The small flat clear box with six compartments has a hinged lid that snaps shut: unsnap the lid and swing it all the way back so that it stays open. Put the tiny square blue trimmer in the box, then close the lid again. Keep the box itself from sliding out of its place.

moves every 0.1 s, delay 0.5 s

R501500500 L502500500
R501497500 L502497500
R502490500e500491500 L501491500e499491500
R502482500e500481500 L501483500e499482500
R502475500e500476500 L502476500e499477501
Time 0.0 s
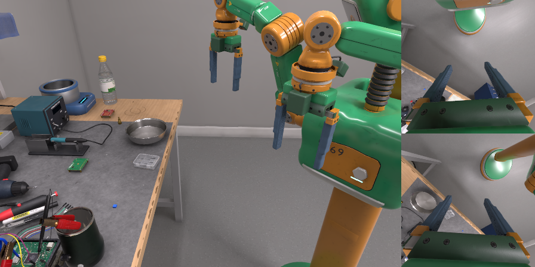C531 R516576448501600500566499425080e543531408 L545579362500600499566499425080e591535348

R502472500e499477502 L502472500e498479502
R501475500e499478501 L501474500e498479502
R501477500e499478501 L501477500e499479501
R501479499e499479500 L501480500e500478500
R502484500e500479498 L502485499e501478498
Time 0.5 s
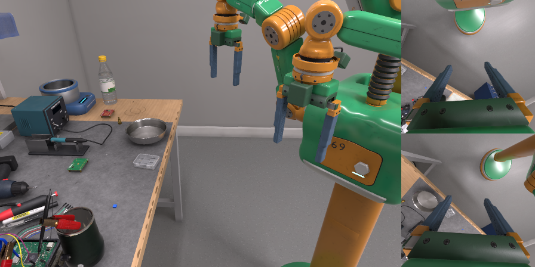C531 R516569448501600500566499425080e543525408 L545573362500600499566499425080e591529349

R502492500e500487498 L502492499e501485498
L502498500
R501500500
hold
hold
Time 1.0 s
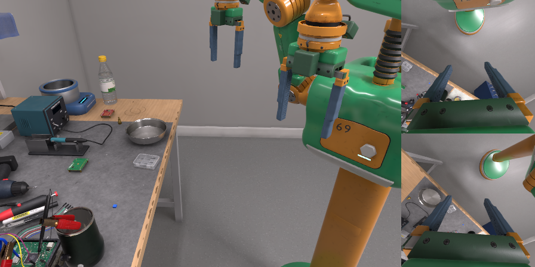C531 R516558448501600499566499425080e543513408 L544561362500600499566499425080e591518349

hold
R500500502502498500500
R496501509505495500500
R489503519510489500500
R482505530515483499500
R475504540521476497500e480509500
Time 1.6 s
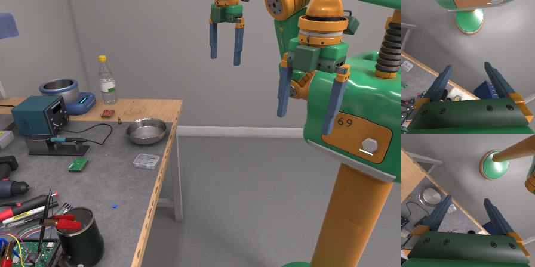C531 R516558448501600499566499425080e543512408 L544561362500600499566499425080e591516349

R468502548526469494500e476512499
R461499555531463490500e474515500
R452494559535457486500e473518501
R444489559538453480500e471521502
R435485556542449475500e470525503
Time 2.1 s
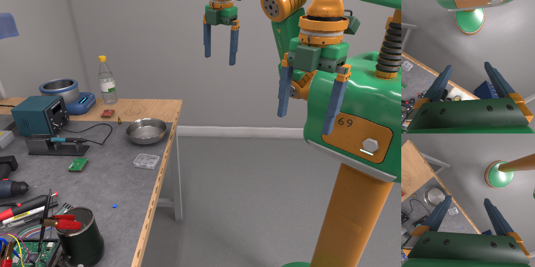C531 R510559457501599516579509439080e538514409 L545561362500600499566499425080e591516349

R427483549544447470500e471529504
R422482538547447465500e473531507
R418483525550449462500e476532509
R417487511553450460500e478534512
R420492498556453460500e481535514
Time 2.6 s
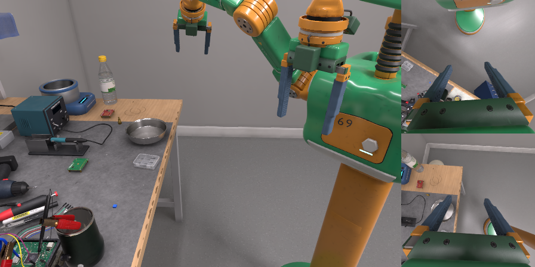C531 R486558486494575566599497512080e523524411 L544561362500600499566500425080e591516348

R427499486557457462500
R437506475557461466500e488533519
R449511468556464471500e492531520
R462513465554468477500e495527522
R473517463551471481500e497525523
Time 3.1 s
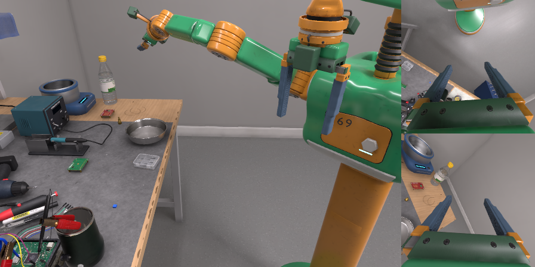C531 R444551501453523585533415541080e511541417 L544561362500600499566500425080e591516348

R484518464546474486500e499522522
R492517467541477490500e502518520
R498515471534481494500e502514519
R503512476528484497500e503511516
R505509481521488498500e502509512
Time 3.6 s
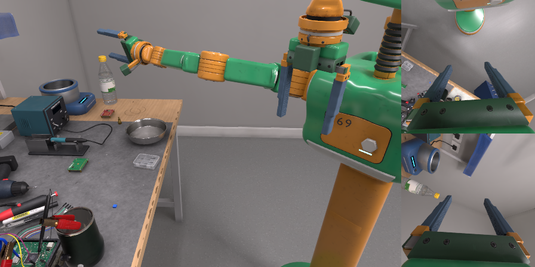C531 R416555488412492546482416450080e507556426 L544561362500600499566500425080e591516348

R505505488513492499500e502506509
R503502494506496500500e502503507
hold
R502499499
hold
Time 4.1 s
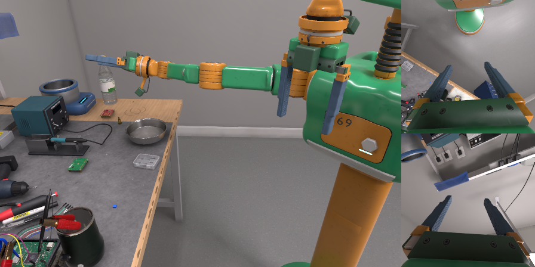C531 R413563474401487506499465406080e507563433 L544561362500600499566499425080e591516348

R503499499
R503499499501500500500
R504497501503500500500
R505495504506501500500
R508492508510501500500
R510488510515501500500e502503507
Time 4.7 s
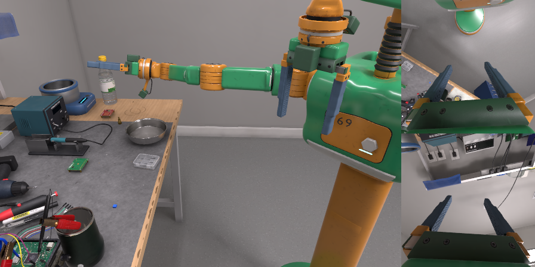C531 R413564472401488500503473404080e507563434 L544561362500600499566499425080e591516348

R512484511519501500500e503505505
R513480509524501500500e502504507
R514477505528500500500e502502507
R514473500532499500500e503502506
R514471493536498500500e502504508
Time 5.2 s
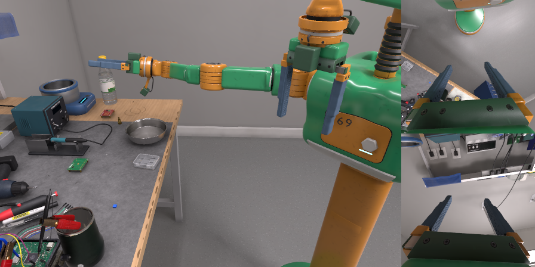C531 R415562474401488499502484401080e508563435 L544561362500600499566499425080e591516348

R512472484540496499500e502503509
R510475474543493498500e503501508
R509481463545490496500e503501508
R507491453547488495500e502503506
R506503445548485493500e502503505
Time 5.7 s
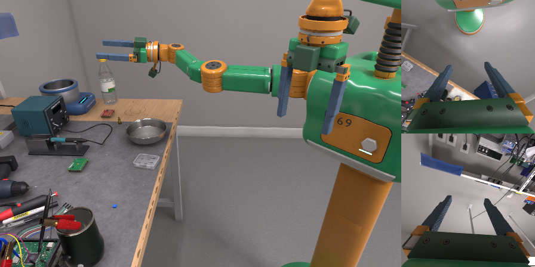C531 R421551477400492495503532405080e509565438 L544561362500600499566499425080e591516348

R506518440548482490500e503504504
R509533440548480488500e503505507
R512548443547478485500e502504505
R517560450545478482500e502505503
R523570458542477479500e503505504
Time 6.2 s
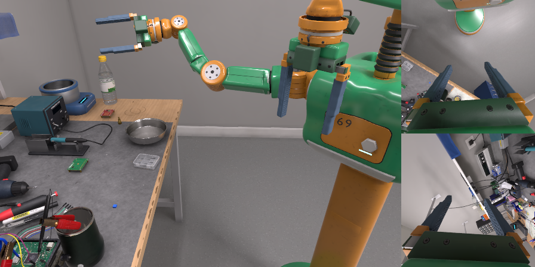C531 R424542459403512480519589458080e510566441 L545561362500600499566499425080e591516348

R529575469539477478500e503505506
R534575481536478476500e503505504
R538572492533480476500e501504502 L502500500
R541566501529483476500e502504503
R542559507526485477500e502504503
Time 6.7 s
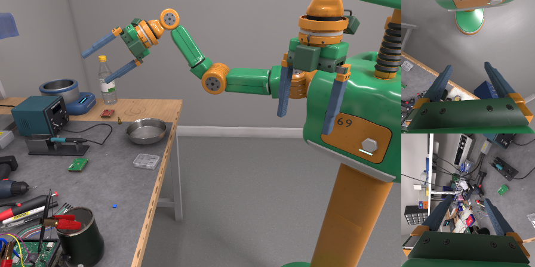C531 R429564431421557478543578546080e511568443 L544561362500600499566499425080e591516348

R539549511522487479500e501504501
R535539512518489481500e501503500
R530529512513492484500
R522519510509494489500
R514511507506496493500
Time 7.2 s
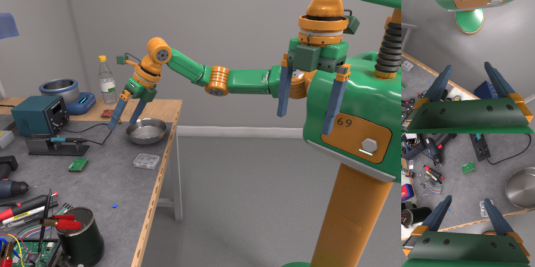C531 R446601425456590502539517590080e512571445 L544561362500600499566499425080e591516348

R508504503
hold
hold
hold
hold
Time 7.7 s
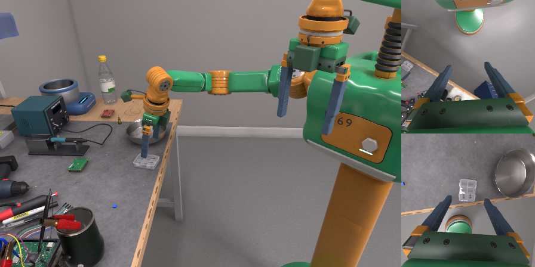C531 R460617430479595522524484596080e513573446 L544561362500600499566499425080e591516348

hold
R502499500
R503499500
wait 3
R492506500499501497486
R484514501498502494500
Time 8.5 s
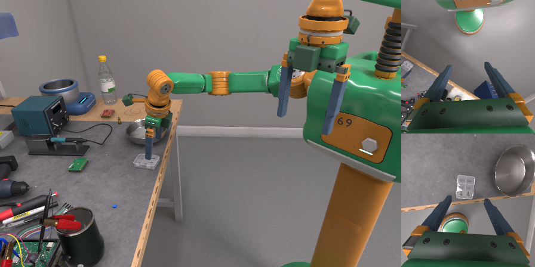C531 R461618431481595523523482596080e513573446 L544561362500600499566499425080e591516348

R482521501498503493500
R485523502499502494500
R492521502500501497500
R498517502
R501512503
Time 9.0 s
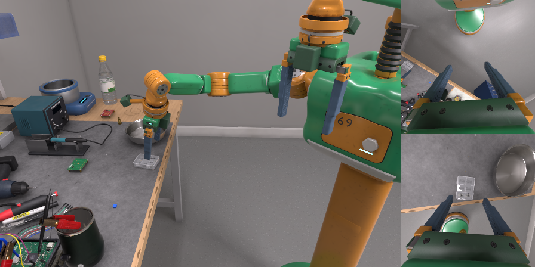C531 R458621431486597521524482596066e511573441 L545561362500600499566499425080e591516348

R502508502
R502505501
hold
hold
hold
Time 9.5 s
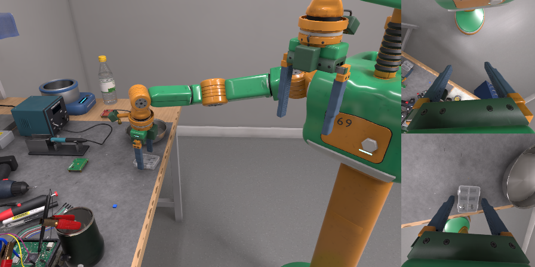C531 R454631432492598521525482595066e508574432 L544561362500600499566499425080e591516348

R502501499500500500496
hold
R502501499501500500460
R502501500501500500460
R502501500500500500490
R502501500500500500490
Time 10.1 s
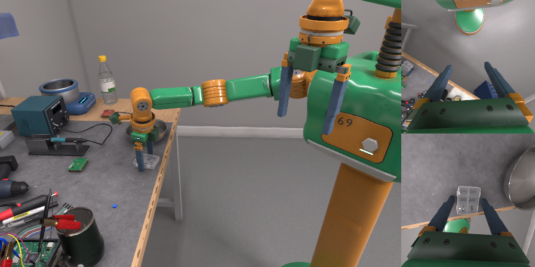C531 R454632433492598520525482595065e509575432 L545561362500600499566499425080e591516348

R502501500500500500490
hold
hold
hold
hold
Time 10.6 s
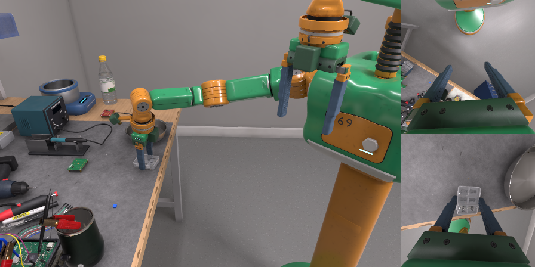C531 R454632432492598521525482595052e508575432 L545561362500600499566499425080e591516348

R503493499 L499505502503497500500
R505485498500499500500 L495510504506493500500
R509481495500497500500 L492515506508489499500
R515482491500494500500 L491518508510487499500
R521488485500490500500 L490520509511486499500
R526494481500487499500 L490519509512486499500
R528497478500486498500 L489520509512486499500
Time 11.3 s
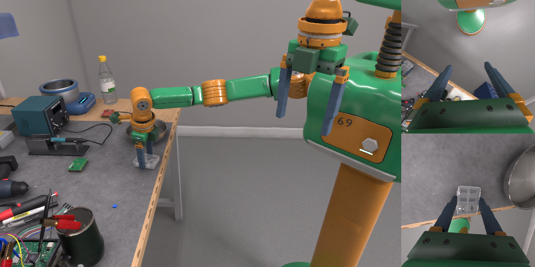C531 R454630432491597521524482595052e509574433 L543563363500600503569502428080e590517347

R528498478499485498500 L488520509512486499500
R528498478499485499500 L487520509511485500500
R528498478499485499500 L488519508511485500500
R528498478499486499500 L488519509512485499500
R528498477499486499500e500499501 L487519508512486499500e494510492
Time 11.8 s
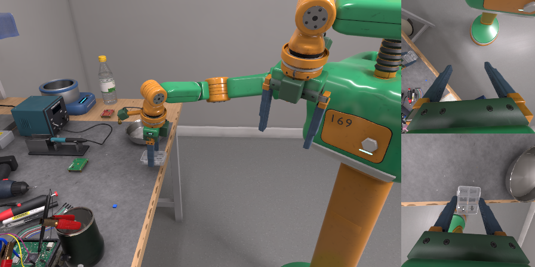C531 R464624424487597520507481598052e512576442 L537573367500597523585512448080e586521342

R527498477500485499500e499496500 L487519508511486500500e494510493
R527497477500485499500e498496499 L487519508511485500500
R527497477499485499500e497497496 L487518508511485499500
R527497477499485499500e496498492 L487518507511486499500
R527498478499486498500e496499491 L487519508512486500500
